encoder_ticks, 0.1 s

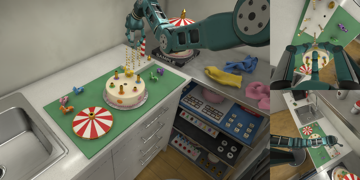R joints 25 52 60 17 -75 155, 647 -228 203, 0 0 -100, -100 -1 0, 22, tips 0 -19 152, 17 10 152, -17 10 153. Torso joints 830. Base. Camera 30 408 654, 51 -55 -66, -71 -70 2
2331,2637,2727,2239,1198,3816,22,0,-19,152,17,10,152,-17,10,153,830,0,0,2048

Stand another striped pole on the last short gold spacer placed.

2329,2624,2719,2240,1218,3811,22,0,-19,152,17,9,152,-16,10,153,829,0,0,2048
